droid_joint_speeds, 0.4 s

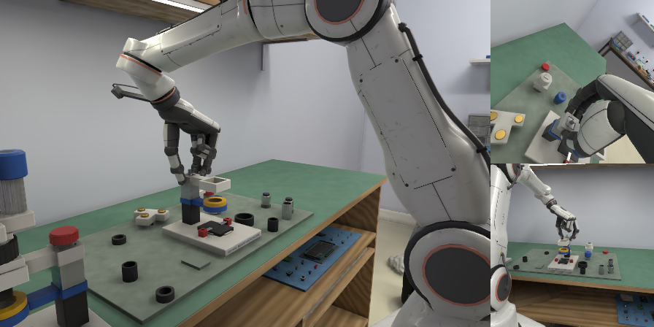R joints -23 21 83 -67 99 69, 643 98 152, -3 -1 -100, 33 -94 0, 31, tips 22 42 176, 33 94 177, 9 94 177, -15 61 80, -31 60 72. Torso joints 328. Base. Camera -117 462 359, 80 -56 -21, -57 -82 1

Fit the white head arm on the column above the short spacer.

[0.00, 0.01, 0.00, 0.00, -0.01, 0.00, 0.76, -0.011, -0.091, 0.033, 0.005, 0.049, 0.014, 0.002, 0.045, 0.018, 0.000, 0.000, 0.000, 0.000, 0.000, 0.000, 0.000, 0.000, 0.000, 0.000]
